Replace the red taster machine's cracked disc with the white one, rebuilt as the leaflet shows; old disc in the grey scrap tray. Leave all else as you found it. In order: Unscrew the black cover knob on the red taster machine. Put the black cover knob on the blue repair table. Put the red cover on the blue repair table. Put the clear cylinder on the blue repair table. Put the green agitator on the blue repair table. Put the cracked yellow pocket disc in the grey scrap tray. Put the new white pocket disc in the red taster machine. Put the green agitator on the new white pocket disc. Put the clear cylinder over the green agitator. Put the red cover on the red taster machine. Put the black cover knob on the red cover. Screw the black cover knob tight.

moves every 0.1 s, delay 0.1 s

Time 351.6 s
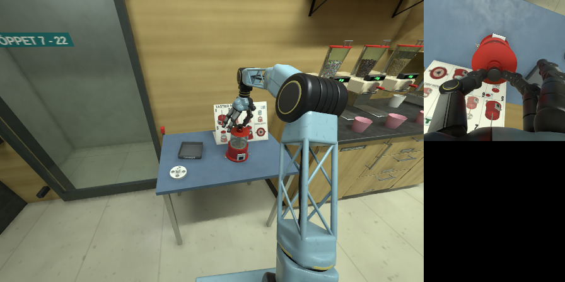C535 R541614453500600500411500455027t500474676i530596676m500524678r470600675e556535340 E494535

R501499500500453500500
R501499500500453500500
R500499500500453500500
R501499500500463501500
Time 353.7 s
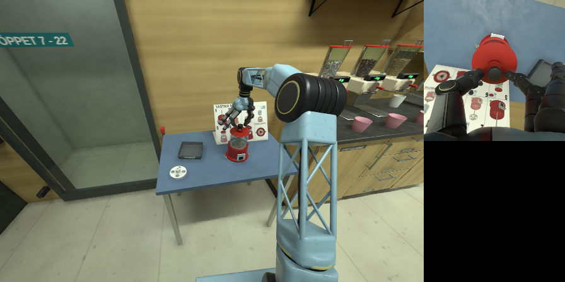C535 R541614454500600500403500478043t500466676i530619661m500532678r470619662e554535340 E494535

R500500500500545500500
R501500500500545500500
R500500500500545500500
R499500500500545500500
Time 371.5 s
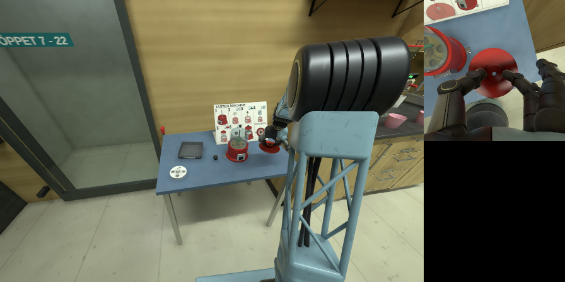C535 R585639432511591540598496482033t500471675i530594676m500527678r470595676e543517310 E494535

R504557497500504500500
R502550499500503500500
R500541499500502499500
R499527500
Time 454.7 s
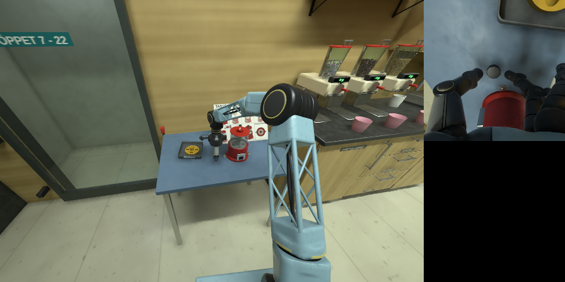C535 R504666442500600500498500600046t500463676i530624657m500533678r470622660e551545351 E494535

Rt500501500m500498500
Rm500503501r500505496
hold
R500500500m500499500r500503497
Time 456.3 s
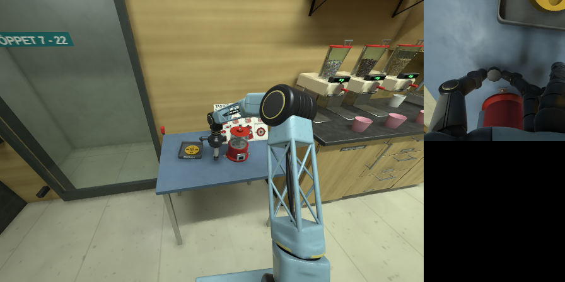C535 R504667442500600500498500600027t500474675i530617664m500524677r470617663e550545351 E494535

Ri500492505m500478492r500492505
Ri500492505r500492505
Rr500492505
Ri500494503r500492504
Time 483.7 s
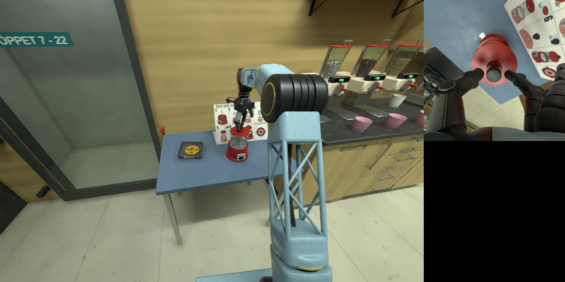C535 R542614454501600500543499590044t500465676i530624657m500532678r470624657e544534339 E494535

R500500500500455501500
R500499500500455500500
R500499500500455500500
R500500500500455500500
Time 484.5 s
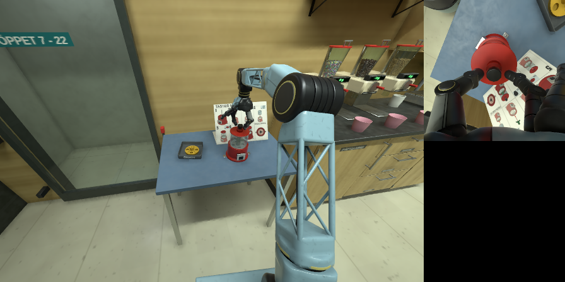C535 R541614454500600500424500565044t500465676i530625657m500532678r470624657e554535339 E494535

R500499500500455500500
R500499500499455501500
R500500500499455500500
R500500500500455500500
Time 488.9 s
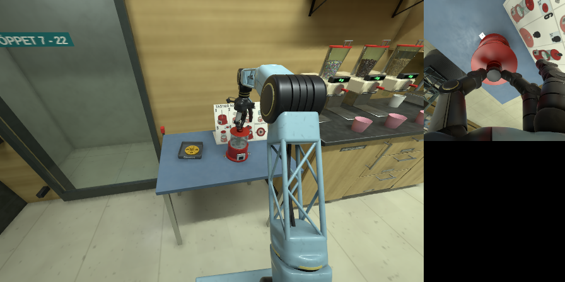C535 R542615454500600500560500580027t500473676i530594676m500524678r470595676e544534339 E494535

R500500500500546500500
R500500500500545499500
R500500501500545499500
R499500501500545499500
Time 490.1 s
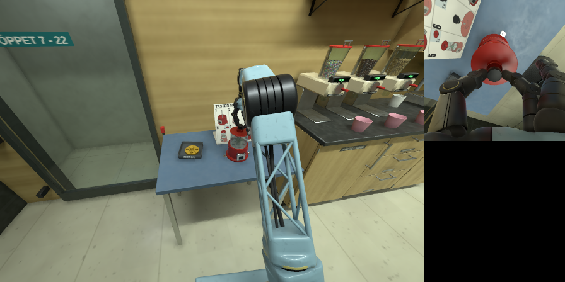C535 R541614454500600499552499414027t500474675i530594676m500525678r470595676e530535340 E494535

R500500500500534500500
R500500500500517500500
hold
hold
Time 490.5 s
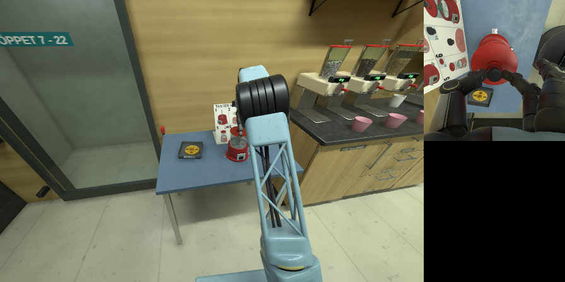C535 R541614454499600499515499401027t500474675i530594676m500525678r470595676e527536340 E494535

Rt500510497m500484495r500499501
Rt500503499m500495499r500499500
R499500500500499500500t500499500m500501500r500500499
R499500500500496500500r500501500
R500501500500481500500t500499500r500501500
R500501500500465500500t500499500m500500499
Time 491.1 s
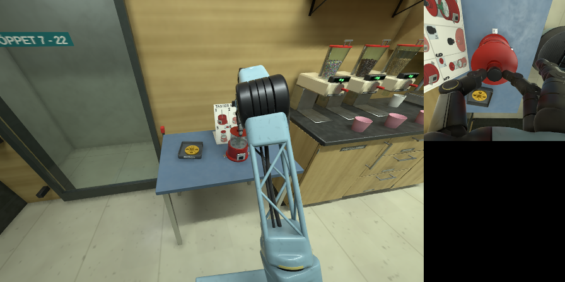C535 R541614454500600499517499402031t500473676i530594676m500527678r470595675e527536340 E494535

R501500500500455500500t500496500i500504498m500503500r500503498
R501499500500453500500t500493500i500513494m500506500r500513493
R501499500500453500500i500520489m500506500r500517491
R501500500500453501500t500496500i500522487m500503500r500516490
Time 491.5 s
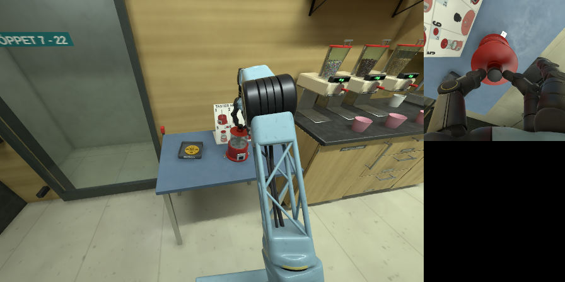C535 R541615454500600499568499427036t500470676i530598674m500529678r470599674e531535340 E494535

R500500500500453501500i500517488r500515490
R500499500500453501500i500511492r500513490
R500499500500454500500i500506495
R501500500500454500500i500504497
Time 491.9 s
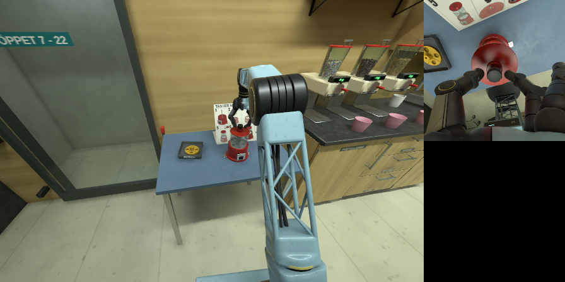C535 R541615454500600499599500485043t500466676i530620660m500532678r470620661e535535340 E494535

R500500500500453500500r500502498
R500500500500453501500
R500500500500453501500r500501499e515498500
R501500500500453500500
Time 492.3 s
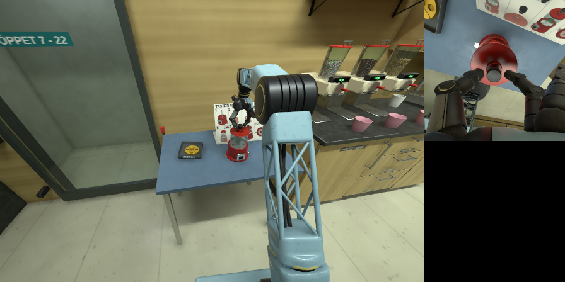C535 R541614454501600500586500550043t500466676i530625657m500532678r470624658e540534339 E494535

R500500500500454500500
R499500500500455500500
R500500500500455500500
R501500499500454500500
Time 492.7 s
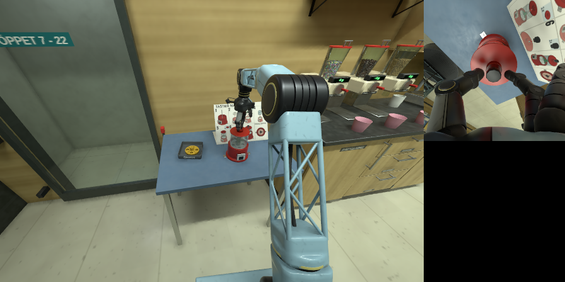C535 R541615454501600500537500593043t500466676i530624657m500532678r470624657e545534339 E494535

R500500499499454501500
R501500500499454500500
R500500500500453500500
R500500500500453500500
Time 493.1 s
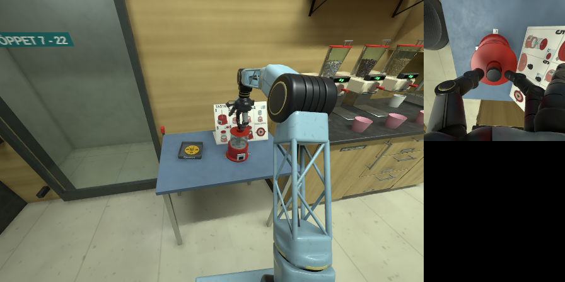C535 R541615454500600500472500596043t500466676i530624657m500532678r470624657e550534339 E494535

R500500500500453501500
R500500500500453501500
R500499499500454500500
R500499499500454500500
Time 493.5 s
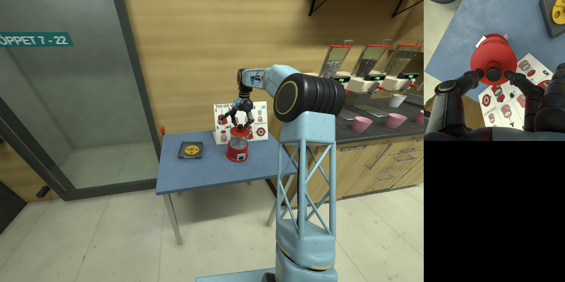C535 R541615454500600500418499557043t500466676i530624657m500532678r470624657e555535340 E494535

R500500500500453500500
R501500500500453500500e516505503
R500500500500453500500
R501500500500454500500
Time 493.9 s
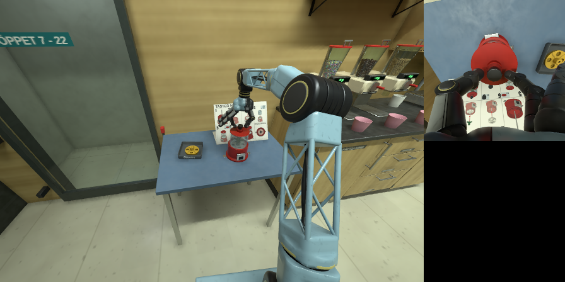C535 R541615454500600500400500494043t500466676i530624657m500532678r470624657e560536340 E494535

R500500500500454500500
R500499500500453500500
R500500500500453500500
R501500500500460500500
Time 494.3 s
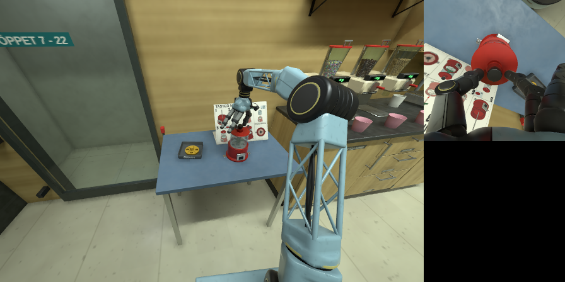C535 R541615454500600500426500433043t500466676i530624657m500532678r470624657e565538341 E494535

R500500500500478500500
R500500500500493500500
hold
hold
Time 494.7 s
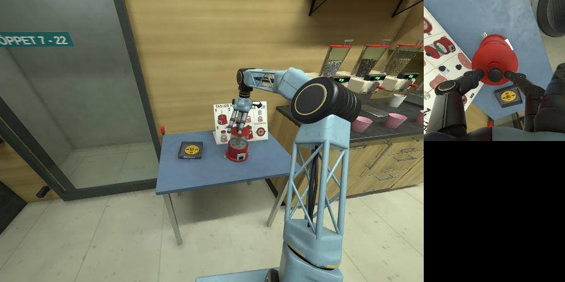C535 R542615454500600500455500410043t500466676i530624657m500532678r470624657e568539342 E494535

Rt500503500m500497500
Rt500506500m500494500
R499500500500501500500t500509500m500495500
Rt500505500m500495500
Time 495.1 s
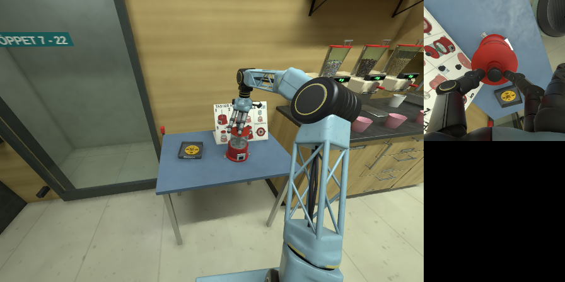C535 R542615454500600500455500411037t500469676i530624657m500529678r470624657e568539342 E494535

Rt500505500m500495500
R500500500500501500500t500499500m500495500
Rt500504499m500495498r500499501
R500500500500504500500t500509497i500497503m500486495r500494505
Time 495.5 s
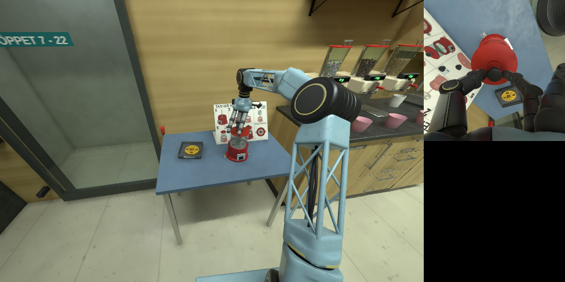C535 R541615454500600500454500411031t500472676i530624657m500526679r470624657e568539342 E494535

R500500500500518500500t500515495i500493506m500479492r500493506
R500500500500535500500t500516495i500491508m500478492r500492506
R500499500500544500500i500492507m500477492r500492506
R500499500500546500500i500492506r500492506
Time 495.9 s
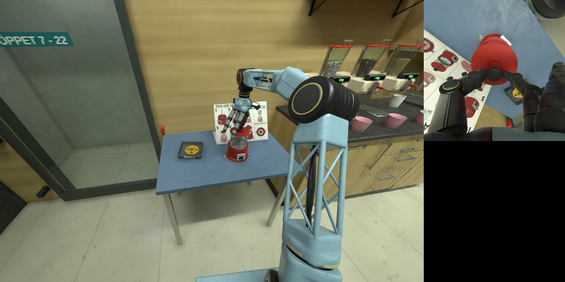C535 R541615454500600500428500431027t500474675i530618663m500525678r470617663e566538341 E494535

R500500500500545500500t500515495i500492505r500492505
R499500500500545500500i500494504m500477491r500492505
R499500500500545500500i500493504r500492505
R499500500500546500500i500492505r500492505
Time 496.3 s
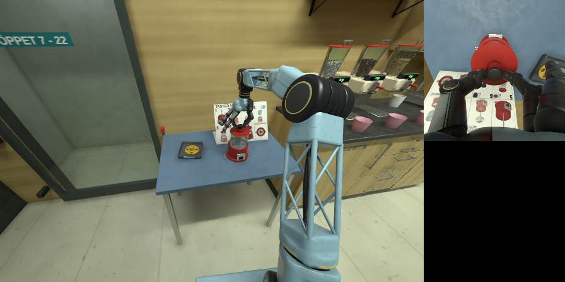C535 R541615454500600500401500489027t500474675i530609669m500525678r470608669e561536340 E494535

R499500501500546500500r500492505
R500500501500546500500i500494503r500492504
R499500501500545500500
R499500501500545500500
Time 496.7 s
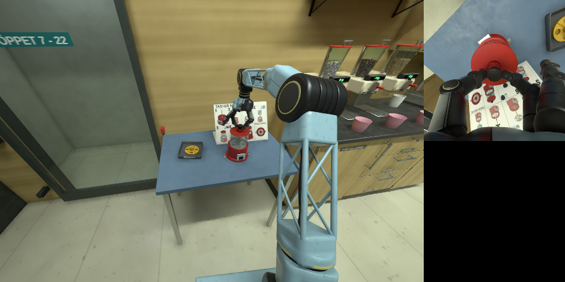C535 R541615454500600500415500552027t500474676i530601674m500524678r470598675e556535340 E494535

R499500501500545500500i500497501m500478492r500497501
R499500501500545499500e491499500
R500500501500546499500i500496501
R500500501500546500500
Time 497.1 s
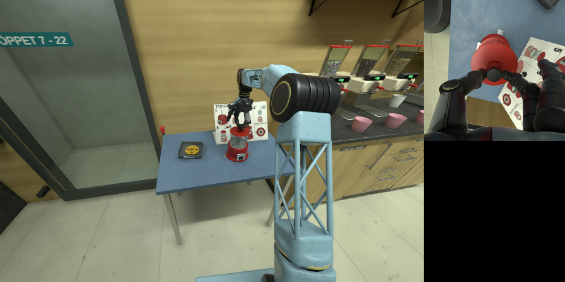C535 R541615454500600500463500593027t500473676i530597675m500524678r470595676e551535340 E494535

R500500501501545500500
R500500501501545500500
R499500501500546500500
R500500501500546500500
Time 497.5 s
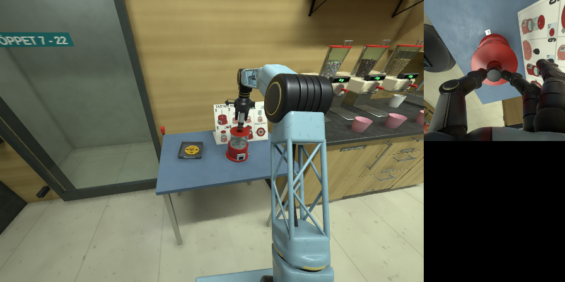C535 R542615454500600500528500596027t500473676i530595676m500524678r470594676e547534339 E494535

R500500501500545499500
R500500501500545499500
R500500501500545500500
R500500501501546500500
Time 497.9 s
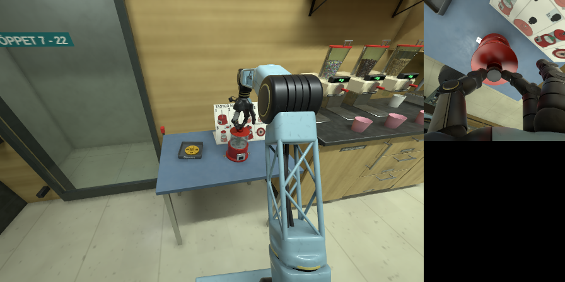C535 R541615454500600499580500560027t500474676i530595676m500524678r470594676e542534339 E494535

R500500501500546499500
R500500501500545499500
R500501501500545500500
R500500500501546500500
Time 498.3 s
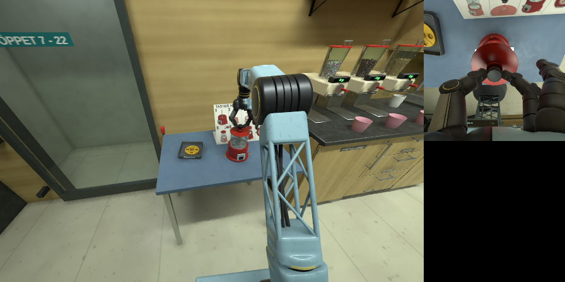C535 R541615454500600499600500499027t500474676i530595676m500524678r470594676e537534339 E494535

R500500501500546499500
R500500501500545499500
R500501501500543500500
R500500500500529500500
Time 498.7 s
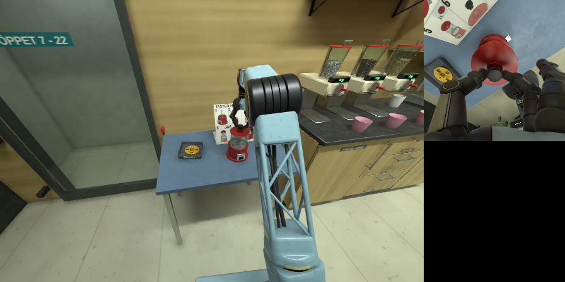C535 R541615454500600499579500438027t500474676i530595676m500525678r470594676e532535340 E494535

R500500500500512500500
hold
R501500500500500500500
Rt500512496m500481494
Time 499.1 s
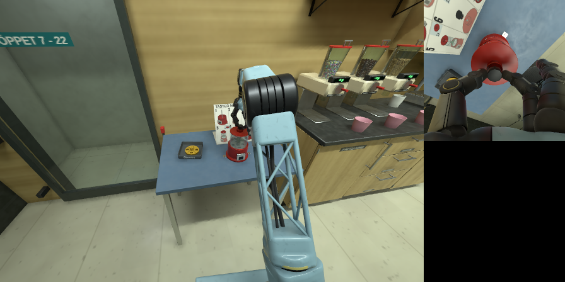C535 R541615454500600500566500425027t500474676i530595676m500525678r470594676e530535340 E494535

Rt500505499m500493498
Rt500499500m500501500
hold
Rt500499500
R500500500500499500500t500499500m500501500
R500498500t500497500i500502499m500502500r500502499
R500492500t500493500i500510495m500506500r500510495
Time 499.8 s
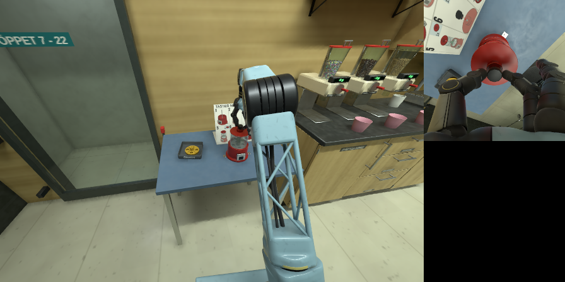C535 R541615454500600499566500425031t500472676i530595676m500527678r470594676e530535340 E494535

R500484500t500489500i500519489m500509500r500519489
R500470496501497499500t500488500i500518490m500511500r500520488
R500461491502494498500t500488500i500518488m500512500r500519487
R499463484503489497500t500489500i500513491m500511500r500513490
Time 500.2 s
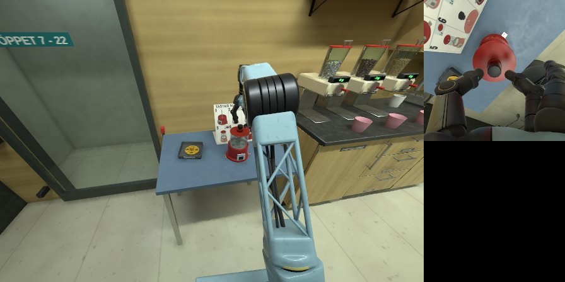C536 R541609453500600500568499426048t500463676i530610667m500535678r470610668e531534338 E494535

R500475479504485496500i500509493r500508494
R500484476505482495500i500505496r500505496
R500486475506482495500i500502498
R499487475506482496500
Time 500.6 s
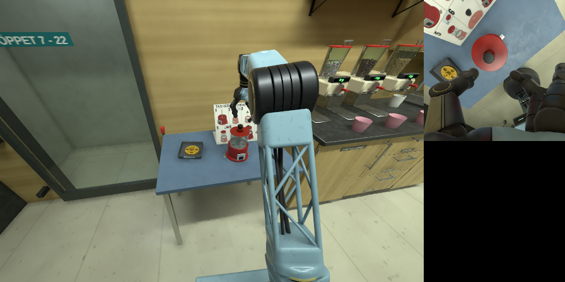C535 R542597446505600506581500441068t500453676i530623658m500545678r470623658e531526326 E494535

R500488476506483497500
R500488475507483497500
R500488475507483497500
R501487475507482498500
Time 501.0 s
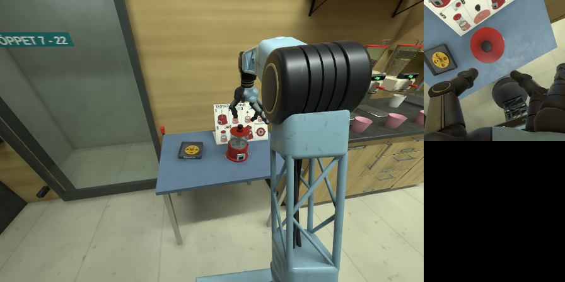C535 R541592436507598517593500463069t500453676i530624657m500545678r470624657e534517309 E494535

R501487476507482498500
R501488476506483499500
R501489477506484499500
R502492483505488500500
